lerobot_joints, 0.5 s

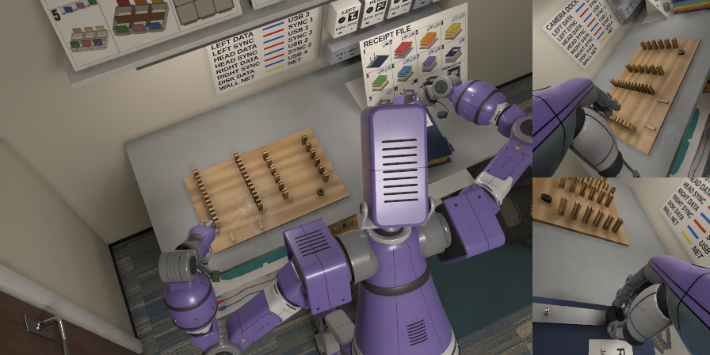R joints 133 69 -115 90 -54 50 124, 527 -306 90, 0 1 -100, 49 87 1, 14, tips 16 33 124, 23 64 125, 6 59 125, -11 44 56. L joints 6 55 85 126 108 -116 -14, 241 421 255, 0 0 -100, -86 50 0, 96, tips 15 12 123, 21 -106 124, 4 -106 125, -13 -107 122. Torso joints 356. Base. Camera -198 367 1432, 45 -12 -89, -32 -95 -4
{"right_j1.pos": 133.1, "right_j2.pos": 68.7, "right_j3.pos": -115.4, "right_j4.pos": 90.2, "right_j5.pos": -54.3, "right_j6.pos": 50.0, "right_j7.pos": 124.1, "right_grip.pos": 14, "right_thumb_x.pos": 16.1, "right_thumb_y.pos": 32.9, "right_thumb_z.pos": 124.3, "right_index_x.pos": 23.1, "right_index_y.pos": 63.8, "right_index_z.pos": 125.4, "right_middle_x.pos": 6.4, "right_middle_y.pos": 59.0, "right_middle_z.pos": 124.6, "right_ring_x.pos": -10.6, "right_ring_y.pos": 43.6, "right_ring_z.pos": 56.0, "left_j1.pos": 5.9, "left_j2.pos": 55.3, "left_j3.pos": 85.2, "left_j4.pos": 126.3, "left_j5.pos": 107.9, "left_j6.pos": -115.5, "left_j7.pos": -14.3, "left_grip.pos": 100, "left_thumb_x.pos": 15.1, "left_thumb_y.pos": 12.0, "left_thumb_z.pos": 123.1, "left_index_x.pos": 21.1, "left_index_y.pos": -105.7, "left_index_z.pos": 124.2, "left_middle_x.pos": 4.0, "left_middle_y.pos": -106.2, "left_middle_z.pos": 125.3, "left_ring_x.pos": -12.5, "left_ring_y.pos": -106.9, "left_ring_z.pos": 121.5, "t1.pos": 356.5, "forward.pos": 0.0, "left.pos": 0.0, "turn_left.pos": 0.0}

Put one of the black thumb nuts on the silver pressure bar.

{"right_j1.pos": 127.5, "right_j2.pos": 60.9, "right_j3.pos": -109.8, "right_j4.pos": 76.9, "right_j5.pos": -45.9, "right_j6.pos": 69.1, "right_j7.pos": 95.5, "right_grip.pos": 19, "right_thumb_x.pos": 16.4, "right_thumb_y.pos": 31.2, "right_thumb_z.pos": 124.4, "right_index_x.pos": 23.5, "right_index_y.pos": 66.4, "right_index_z.pos": 125.7, "right_middle_x.pos": 6.3, "right_middle_y.pos": 61.8, "right_middle_z.pos": 125.0, "right_ring_x.pos": -10.6, "right_ring_y.pos": 43.6, "right_ring_z.pos": 55.9, "left_j1.pos": 5.9, "left_j2.pos": 55.2, "left_j3.pos": 85.2, "left_j4.pos": 126.3, "left_j5.pos": 107.9, "left_j6.pos": -115.5, "left_j7.pos": -14.3, "left_grip.pos": 100, "left_thumb_x.pos": 15.0, "left_thumb_y.pos": 12.0, "left_thumb_z.pos": 123.1, "left_index_x.pos": 21.1, "left_index_y.pos": -105.7, "left_index_z.pos": 124.2, "left_middle_x.pos": 4.0, "left_middle_y.pos": -106.2, "left_middle_z.pos": 125.3, "left_ring_x.pos": -12.6, "left_ring_y.pos": -106.9, "left_ring_z.pos": 121.5, "t1.pos": 356.4, "forward.pos": 0.0, "left.pos": 0.0, "turn_left.pos": 0.0}
